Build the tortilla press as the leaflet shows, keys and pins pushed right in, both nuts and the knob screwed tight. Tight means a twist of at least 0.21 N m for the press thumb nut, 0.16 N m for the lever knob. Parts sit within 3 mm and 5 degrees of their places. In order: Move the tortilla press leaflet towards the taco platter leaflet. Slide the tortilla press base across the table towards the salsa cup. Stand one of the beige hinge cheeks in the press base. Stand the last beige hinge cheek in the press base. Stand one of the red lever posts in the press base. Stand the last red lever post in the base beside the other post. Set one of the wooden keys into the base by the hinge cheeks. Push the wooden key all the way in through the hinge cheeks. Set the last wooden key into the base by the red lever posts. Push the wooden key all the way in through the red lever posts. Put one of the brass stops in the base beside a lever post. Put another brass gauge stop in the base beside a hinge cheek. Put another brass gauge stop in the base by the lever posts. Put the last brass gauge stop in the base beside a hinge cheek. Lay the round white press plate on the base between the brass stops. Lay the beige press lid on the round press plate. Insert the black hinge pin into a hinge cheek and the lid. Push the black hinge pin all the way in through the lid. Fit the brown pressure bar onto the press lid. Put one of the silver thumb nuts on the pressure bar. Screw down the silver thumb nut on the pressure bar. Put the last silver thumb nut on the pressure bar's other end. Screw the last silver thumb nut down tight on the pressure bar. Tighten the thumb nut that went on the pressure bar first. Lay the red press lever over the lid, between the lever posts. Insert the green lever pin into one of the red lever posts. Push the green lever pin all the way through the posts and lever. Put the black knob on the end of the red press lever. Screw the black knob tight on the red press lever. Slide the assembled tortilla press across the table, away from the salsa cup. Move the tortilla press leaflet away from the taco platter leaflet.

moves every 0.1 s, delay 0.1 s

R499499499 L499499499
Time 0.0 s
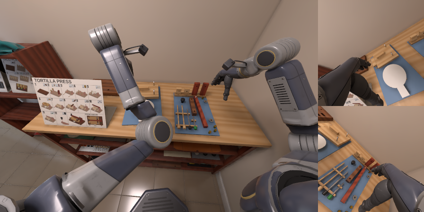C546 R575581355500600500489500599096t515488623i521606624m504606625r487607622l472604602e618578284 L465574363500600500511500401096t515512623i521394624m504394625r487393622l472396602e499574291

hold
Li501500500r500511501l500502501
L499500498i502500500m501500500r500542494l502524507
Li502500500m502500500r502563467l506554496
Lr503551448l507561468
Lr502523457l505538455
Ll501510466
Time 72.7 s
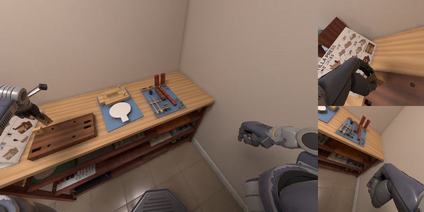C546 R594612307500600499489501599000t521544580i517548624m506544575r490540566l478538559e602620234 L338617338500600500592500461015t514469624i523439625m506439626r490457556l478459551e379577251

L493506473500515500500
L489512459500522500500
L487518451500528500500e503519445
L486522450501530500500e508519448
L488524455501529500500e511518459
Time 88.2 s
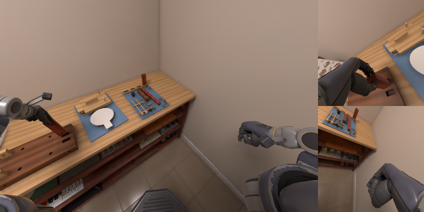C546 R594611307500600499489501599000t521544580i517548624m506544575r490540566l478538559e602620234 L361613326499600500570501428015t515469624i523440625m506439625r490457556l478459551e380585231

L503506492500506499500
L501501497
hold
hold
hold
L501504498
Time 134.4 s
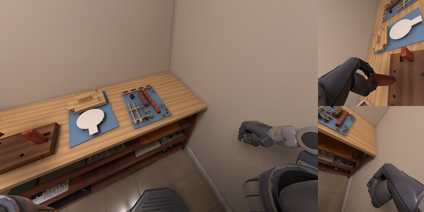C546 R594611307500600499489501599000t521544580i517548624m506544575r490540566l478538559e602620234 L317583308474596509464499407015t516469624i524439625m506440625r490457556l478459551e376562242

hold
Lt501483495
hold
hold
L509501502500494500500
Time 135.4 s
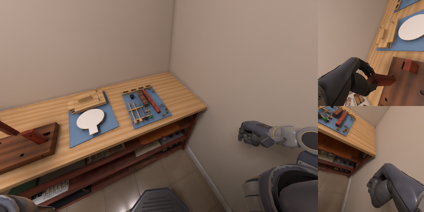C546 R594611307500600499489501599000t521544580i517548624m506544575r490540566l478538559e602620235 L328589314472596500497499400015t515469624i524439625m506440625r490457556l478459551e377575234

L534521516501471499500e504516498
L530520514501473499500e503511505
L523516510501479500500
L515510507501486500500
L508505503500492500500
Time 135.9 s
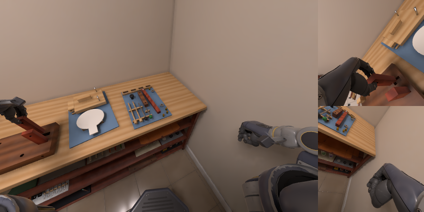C546 R594611307500600499489501599000t521544580i517548624m506544575r490540566l478538559e602620234 L344600321475596488545501411015t515469624i524439625m506440625r490457556l478459551e379584234

hold
hold
hold
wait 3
L501499498
hold
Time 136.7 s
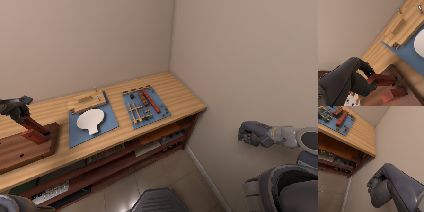C546 R594611307500600499489501599000t521544580i517548624m506544575r490540566l478538559e602620234 L344601321475596487547500412015t515469624i524439625m506440625r490457556l478459551e379584235

hold
hold
L501505499500501499500
L502509499499502498500
L502509498
L501507499
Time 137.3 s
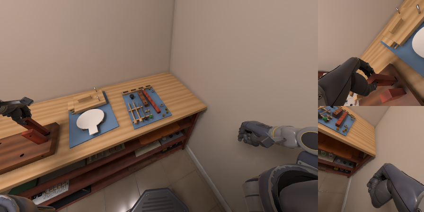C546 R594611307500600499489501599000t521544580i517548624m506544575r490540566l478538559e602620234 L345603321477596487545499411015t515469624i524439625m506440625r490457556l478459551e380586235

L501510499
L501513499
L501515499
L501513499
L501507499
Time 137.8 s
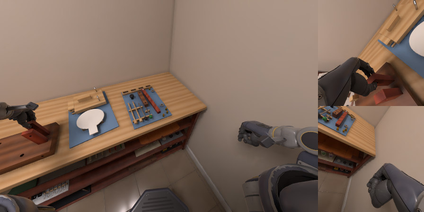C546 R594611307500600499489501599000t521544580i517548624m506544575r490540566l478538559e602620234 L345610321477596487545499411015t515469624i524439625m506440625r490457556l478459551e382590234

hold
hold
L500500499t501487496i499507498m500506497
Lt500496499i500502499m500502499
Lt500501500i500499500m500499500
Lt500502500i500498500m500498500
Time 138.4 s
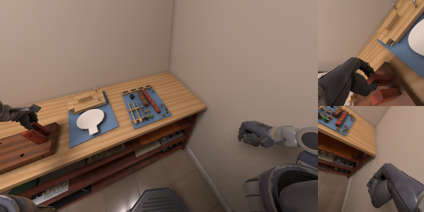C546 R594611307500600499489501599000t521544580i517548624m506544575r490540566l478538559e602620234 L345612321476596487545499411017t515471624i524439625m507439625r490457556l478459551e382591234

Lt500503500i500497500m500497500
Lt500504500i500496500m500496500
L501499499i500495500m500495500r500501502l500500503
Lt500501500r500502506l500501503
Lr500501504l501502506
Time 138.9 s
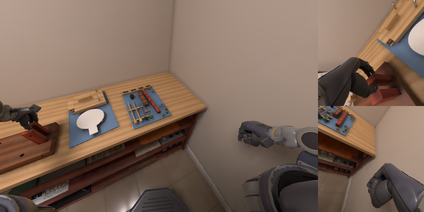C546 R594611307500600499489501599000t521544580i517548624m506544575r490540566l478538559e602620234 L345612321477596487545499411027t515475624i524433625m507433625r490458559l478459553e382591234

Ll500501504
Lr500500502l500500503
Ll500500502
Lr500500502
Lr500500502
Lr500500502l501500501
L501497499t500495500i500504500m500504500r500501503
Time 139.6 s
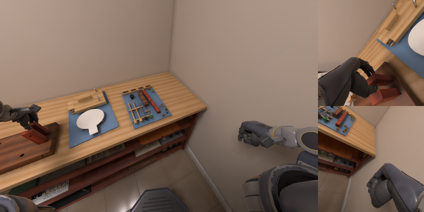C546 R594611307500600499489501599000t521544580i517548624m506544575r490540566l478538559e602620234 L345612321477596487545499411027t515475624i524432625m507432625r490459564l478460558e382591234

L503489500500501499500i500505500m500505500e497493501
L508482502500503499500t500498500i500502500m500501500e495488502
L524485508501509498500t500495499i499502500m500502499r500500499e497493504
L540492514501516497500t501489497i499505499m499505498r500500497l500500498e500500506
L550496518501520496500t501483495i499508498m499508497e502504509
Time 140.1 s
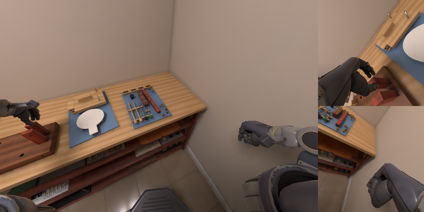C546 R594611307500600499489501599000t521544580i517548624m506544575r490540566l478538559e602619235 L355606325478597491533498405014t515466623i523438625m506438624r490460565l479460559e381587235

L555498519501522495500t500503501i500499500m500499501r500500501l500501501e503505512
L557500520501522495500i501497501l500500502e503505515
L556502520501522495500l500500502e503505517
L556504520501523494500e504506519
L555505519501523494500e506507521
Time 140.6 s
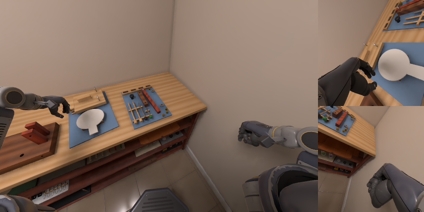C546 R594611307500600499489501599000t521544580i517548624m506544575r490540566l478538559e602620234 L385606338485599500491499400017t515469624i524437625m506437625r490460566l479461560e382590243

L555507519501522495500e507506523
L555510520501522495500
L554512520501522495500
L553514520501522495500
L553516520501522495500e514507528
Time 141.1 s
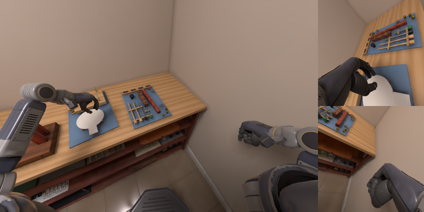C546 R594611307500600499489501599000t521544580i517548624m506544575r490540566l478538559e602620234 L415613350495600506450503413017t515469624i524437625m506437625r490460566l479461560e387595258

L553517519501522495500e515505528
L552518519502522494500e519507529
L551520519502522494500e522506531
L549520518501521495500
L545519517501519496500
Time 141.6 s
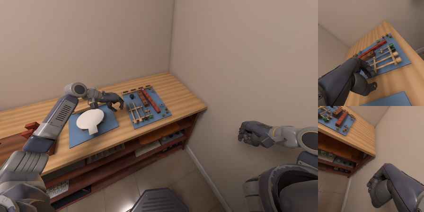C546 R594611307500600499489501599000t521544580i517548624m506544575r490540566l478538559e602620234 L444623362508599507420511441017t515469624i524437625m506437625r490460566l479461560e397597274

L534514513502515497500
L523509507501510498500
L511504502501505498500
hold
L499499499
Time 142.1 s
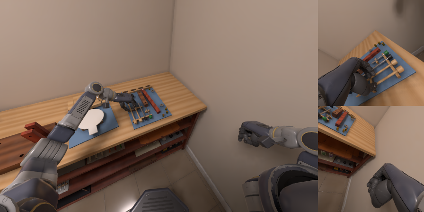C546 R594611307500600499489501599000t521544580i517548624m506544575r490540566l478538559e602620234 L455628366513599507412515456017t515469624i524437625m506437625r490460566l479461560e404598282

hold
hold
hold
L499500499
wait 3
L499508502500500501500
L498517504499500501500
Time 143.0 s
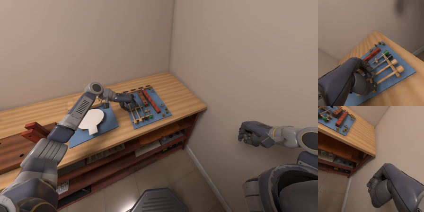C546 R594611307500600499489501599000t521544580i517548624m506544575r490540566l478538559e602620234 L455629366513599507412515456017t515469624i524437625m506437625r490460566l479461560e405598282

L499520503
L500517501e502503499
L500510499
hold
hold
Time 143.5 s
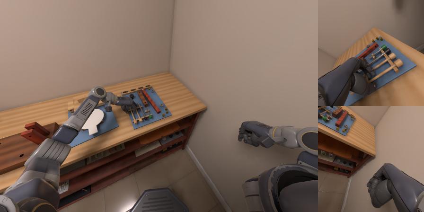C546 R594611307500600499489501599000t521544580i517548624m506544575r490540566l478538559e602620234 L455637367512599506412514455017t515469624i524437625m506437625r490460566l479461560e406600282

Lt500495500i500504500m500504500
Lt500494500i500505500m500505500
Li500505500m500505500
Lt500495500i499505500m500505500
Lt500495500i499505500m500505500
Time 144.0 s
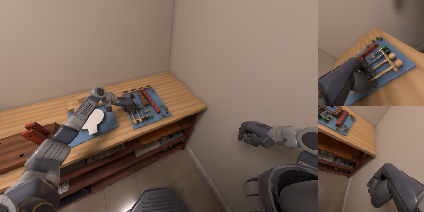C546 R594611307500600499489501599000t521544580i517548624m506544575r490540566l478538559e602620234 L455637367512599506412514455006t515464625i524442626m506442626r490460566l479461560e406600282

Lt500499500i500501500m500501500
Lt500495498i499503498m500502498l500500499
L499500499t501491496i499505498m500504497r500500497l500500497
Lt501489496l501500497
Li499506498m499505498r500500497
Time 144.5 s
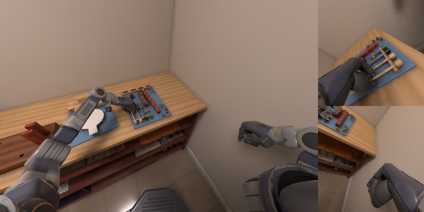C546 R594611307500600499489501599000t521544580i517548624m506544575r490540566l478538559e602620234 L454637367512599506412514455004t515462624i524443626m507443625r490460564l479461557e406600282

Lr500500497l501499498
Ll501500498
Lr500500497l500500498
L499497499r500500497l500500498
L499489499
L500479499r500499497l500499498
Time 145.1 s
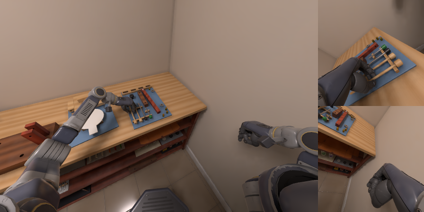C546 R594611307500600499489501599000t521544580i517548624m506544575r490540566l478538559e602620234 L454637367512599506412514455003t515462624i524444626m506443625r491460560l479460554e406600282

L500469499
L500462499
L500455499r499499499l500499499
L500452499e494475510
L500452499e495473510
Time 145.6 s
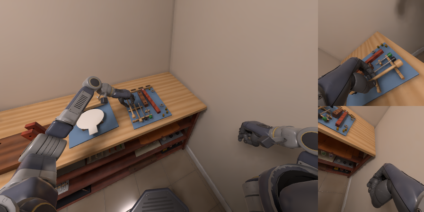C546 R594611307500600499489501599000t521544580i517548624m506544575r490540566l478538559e602620234 L454616368512599506412514455003t515462624i524444625m506443625r490459557l478459552e403590286

L500455499r500498499e498476509
L501465499e500481508
L500477499e500487505
L500488499
hold
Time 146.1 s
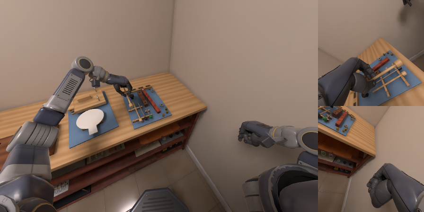C546 R594611307500600499489501599000t521544580i517548624m506544575r490540566l478538559e602620234 L454598368512599506412514455003t515462624i524444625m506443625r490457556l478458551e402581289

hold
hold
B500501502
B502506510
B503513520
B505519531
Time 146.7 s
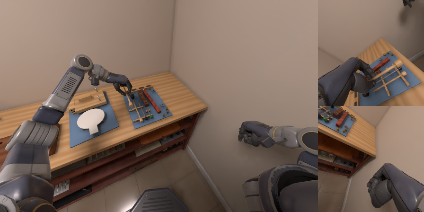C546 R594612307500600500489500599000t521544580i517548624m506544575r490540566l478538559e599620235 L454597368512599506411513455003t515462624i524444625m506443625r490457556l478458551e399581288

B506525541
B507531550
B508536558
B509540564
B509543570
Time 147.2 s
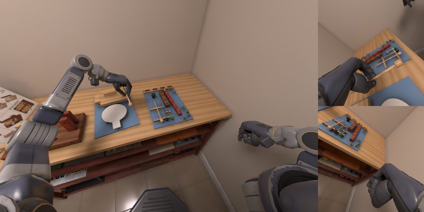C546 R594611307500600499488501599000t521544580i517548624m506544575r490540566l478538559e599620237 L454598368512599506412513455003t515462624i524444625m506443625r490457556l478458551e397581286

B510546575
B510547578
B510548578
B510548578
B510548576
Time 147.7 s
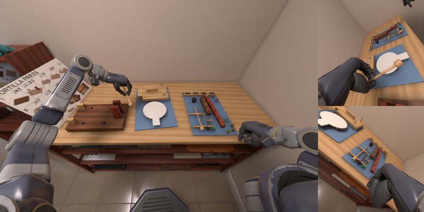C546 R594611307500600499489501599000t521544580i517548624m506544575r490540566l478538559e599620237 L455598367512599506412514455003t515462624i524444625m506443625r490457556l478458551e397581286

B509545573
Lt500491497 B508542569
B508539563
B508534555
B507528547
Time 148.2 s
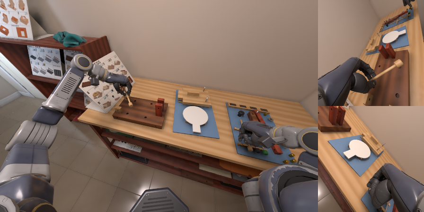C546 R594611307500600499489501599000t521544580i517548624m506544575r490540566l478538559e601620236 L455598367513599506412514455003t515462624i524444625m506443625r490457556l478458551e399581287

B505523538
B504517528
B503511517
hold
hold
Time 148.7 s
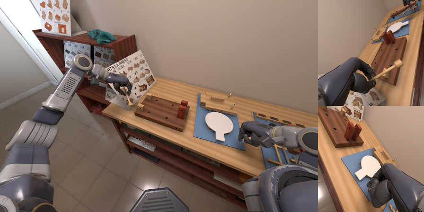C546 R594611307501600499489501599000t521544580i517548624m506544575r490540566l478538559e603620234 L455598367513599506412514455003t515462624i524444625m506443625r490457556l478458551e403581289

hold
hold
hold
hold
L499505490500506500500
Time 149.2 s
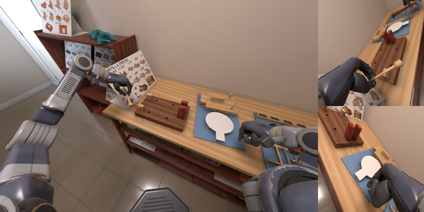C546 R594611307500600499489501599000t521544580i517548624m506544575r490540566l478538559e602620234 L455598368512599506412514455003t515462624i524444625m506443625r490457556l478458551e402581289

L501512479500513500500
L501520468500520500500
L501526461500526500500
L501532458500529500500e499518490
L501535458500530499500e500517491
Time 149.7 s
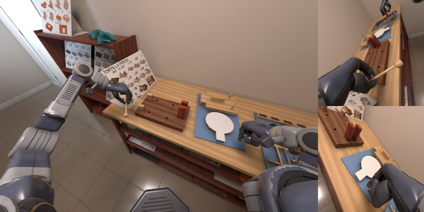C546 R594611307500600499489501599000t521544580i517548624m506544575r490540566l478538559e602620234 L456608353513599502402513488003t515462624i524444625m506443625r490457556l478458551e401590284

L501535461500529499500
L502532466500527500500
L501525474500521500500
L500517482499514500500
L500508490
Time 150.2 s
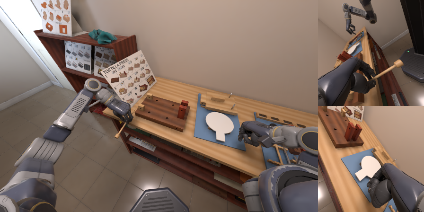C546 R594611307500600499489501599000t521544580i517548624m506544575r490540566l478538559e602620234 L457624335514599496407514534003t515462624i524444625m506443625r490457556l478458551e403597281

L500502497500502500500
hold
hold
L501508500499499501500
L502518500
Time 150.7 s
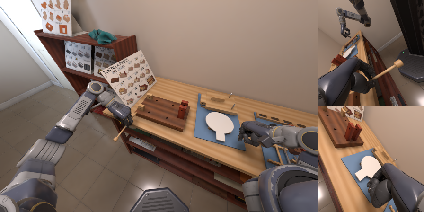C546 R594611307500600499489501599000t521544580i517548624m506544575r490540566l478538559e602620234 L457626334513599495408514537003t515462624i524444625m506443625r490457556l478458551e403598281

L503523501499498501500
L503523502499498501500e504505500
L503516504499499500500e504500504
L504507508
L504502509
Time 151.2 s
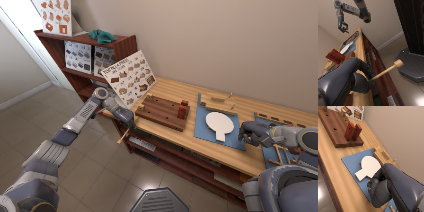C546 R594611307500600499489501599000t521544580i517548624m506544575r490540566l478538559e602620234 L458637336512599493407514534003t515462624i524444625m506443625r490457556l478458551e406600282

L504500508
L504499507
L503499506
L501499504
hold
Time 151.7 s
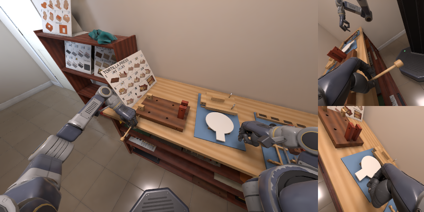C546 R594611307500600499489501599000t521544580i517548624m506544575r490540566l478538559e602620234 L460637340512599493407514534003t515462624i524444625m506443625r490457556l478458551e408598285

hold
hold
L503500507
L507500516
L510499521
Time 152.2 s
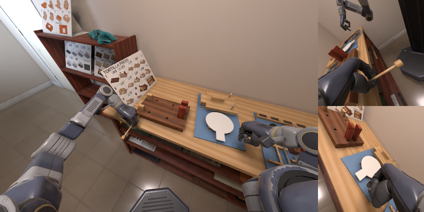C546 R594611307500600499489501599000t521544580i517548624m506544575r490540566l478538559e602620234 L462637344512599493407514534003t515462624i524444625m506443625r490457556l478458551e411597289

L510499522
L508499518t502491497i499506498
L506499514t501493498i499505499m500503499
L503499507t500498500i500502500m500501500
L501499502t500501500i500499500m500499500
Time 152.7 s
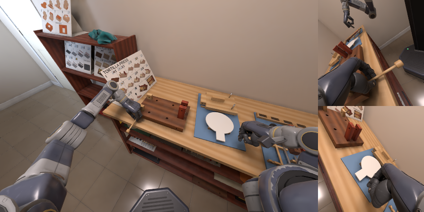C546 R594611307500600499489501599000t521544580i517548624m506544575r490540566l478538559e602620234 L465637354512599493407514534004t515463624i524444626m506443625r490457556l478458551e419592296

Lt500502500i500497500m500498500
Lt500503499i500496499m500496499
L499500498m500497500
Lt500502500i500497500r500501502l500501502
Lr500504503l500502504
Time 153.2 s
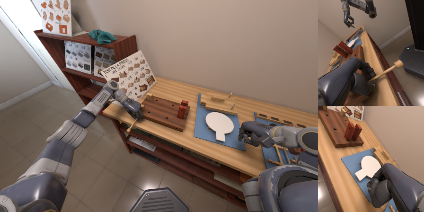C546 R594611307500600499489501599000t521544580i517548624m506544575r490540566l478538559e602620234 L465637354512599493407514534012t515466624i524440625m506439625r490457556l478459552e419592296

Lr500501505l500501503
Lt500501500r500501503l501502503
Lr500500502l501502503
Lr500499504
Lr500499504
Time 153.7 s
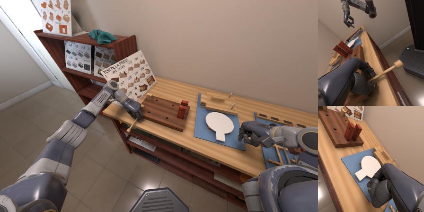C546 R594611307500600499489501599000t521544580i517548624m506544575r490540566l478538559e602620234 L465637354512599493407514534014t515468624i524439625m506439625r490459562l479462557e419592296

L500498499l500500501
L499489497r500500502l500499501
L496481493r500501501
L488485479503500499500l500499501e473506480
L480494464507500497500r500501501l500500501
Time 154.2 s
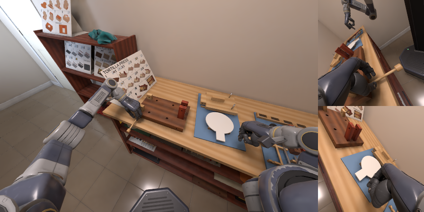C546 R594611307500600499489501599000t521544580i517548624m506544575r490540566l478538559e601620234 L463632350513599495407513535014t515468624i524439625m506439625r490459566l478461559e413592292

L475499454508500496500
L474500453508500496500
L476503456507500497500
L480507464506500497500e486520458
L491513483
